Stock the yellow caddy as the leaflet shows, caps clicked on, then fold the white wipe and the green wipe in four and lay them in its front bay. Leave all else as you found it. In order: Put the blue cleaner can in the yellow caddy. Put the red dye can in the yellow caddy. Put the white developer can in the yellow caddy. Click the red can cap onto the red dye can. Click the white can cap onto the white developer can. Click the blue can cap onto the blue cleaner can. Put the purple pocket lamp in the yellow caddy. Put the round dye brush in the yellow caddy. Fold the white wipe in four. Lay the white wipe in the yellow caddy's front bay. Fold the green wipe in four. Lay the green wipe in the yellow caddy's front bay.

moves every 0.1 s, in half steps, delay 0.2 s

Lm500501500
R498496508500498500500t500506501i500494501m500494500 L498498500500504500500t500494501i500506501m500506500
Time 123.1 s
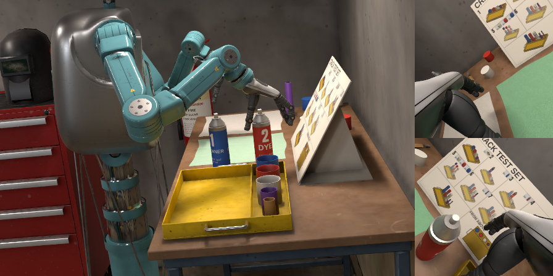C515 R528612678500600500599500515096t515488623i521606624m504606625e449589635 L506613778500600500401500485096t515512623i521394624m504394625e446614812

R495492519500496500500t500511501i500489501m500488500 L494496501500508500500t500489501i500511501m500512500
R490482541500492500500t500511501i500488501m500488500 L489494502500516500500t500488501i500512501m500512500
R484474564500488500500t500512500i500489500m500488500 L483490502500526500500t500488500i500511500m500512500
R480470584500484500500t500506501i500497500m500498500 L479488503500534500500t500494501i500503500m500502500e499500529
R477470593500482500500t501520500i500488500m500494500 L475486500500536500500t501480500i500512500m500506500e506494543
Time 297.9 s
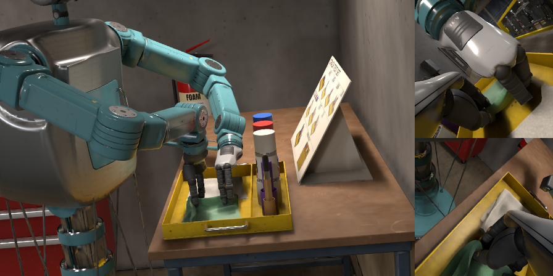C515 R475642620497592462507538592006t515537624i521557626m504558625e446575553 L495642618498593463507537592006t516463623i521443626m504441625e489583725

Rt500497500i500502499 Li500499499
Ri500499500
hold
hold
Lt499501500
hold
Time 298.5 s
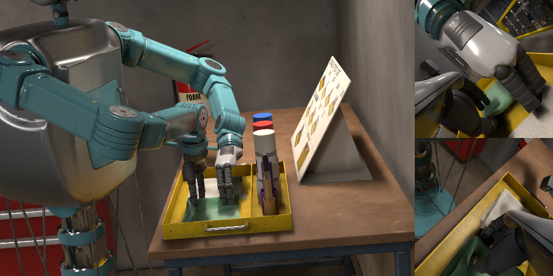C515 R475642620497592462507538592027t515526624i521567625m504568625e446575553 L495641618498593463507537592026t515474624i521432625m504432625e489583725

hold
Lt500502500
hold
L500500502
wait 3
R501494504504500499500 L501494506504500501500
R502486511511500498500 L501486513510500500500
R500476516515500497500 L501474515517500498500t500499500
R500466518519500498500 L501460515519500498500
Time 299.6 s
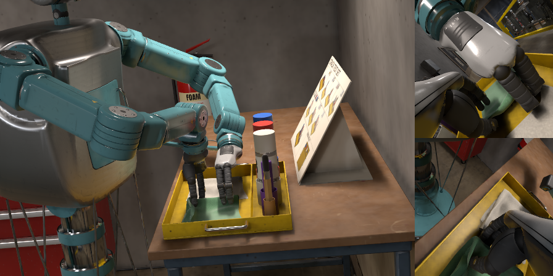C515 R475641620497593464507536593027t515526624i521567625m504568625e445575553 L495641619497593465507536593027t515475624i521432625m504432625e490581726

R500446510519500498500 L502438511519500498500
R500428500519500498500 L501418506519500498500e523444497
R496414483517500498500 L499410520516500500500
R490412465515500499500 L497412545513500499500
R484424440 L495428571506502499500
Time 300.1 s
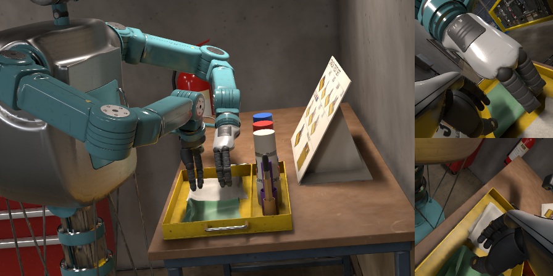C515 R475630624499597478508522597027t515526624i521567625m504568625e443573548 L495628623499598479507521597026t515474624i521432625m504433625e494572726

R478440423 L495446589
R474450411 L494456599
R473454409e436464441 L494458599
R474456411e433466447 L495458598
R477460418500500502500e437472456 L495462589
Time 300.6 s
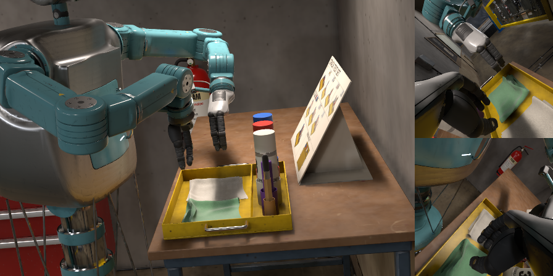C515 R470610606500599484508515598027t515526624i521567625m504568625e428562530 L494610644500599484508516598026t515474624i521432625m504433625e487559748

R482470438e452480470 L496472569
R489482460 L497482545
R496492481 L501490521
R499498494
R500500500500500500500 L502502500502500500500
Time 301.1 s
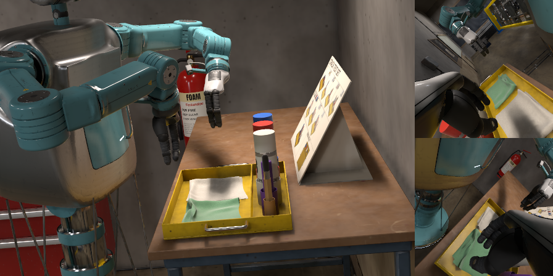C515 R465602590499599485508515599027t515526624i521567625m504568625e417558523 L493602662499599484508516598026t515474624i521432625m504433625e476554761

hold
hold
hold
hold
hold
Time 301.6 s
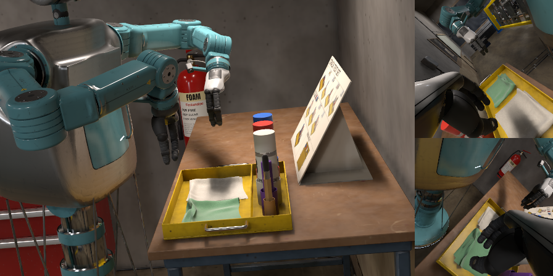C515 R465602589499599485508515599027t515526624i521567625m504568625e417558523 L493602662499599485508515599026t515474624i521432625m504433625e476554761

hold
hold
hold
hold
hold
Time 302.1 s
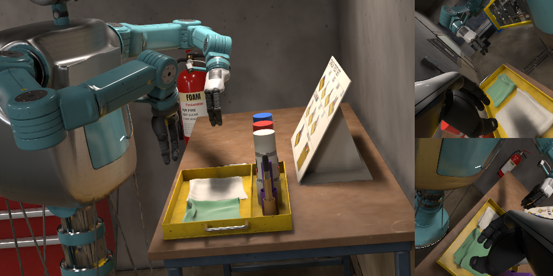C515 R465602589499599485508515599027t515526624i521567625m504568625e417558523 L493602662499599485508515599026t515474624i521432625m504433625e476554761

done
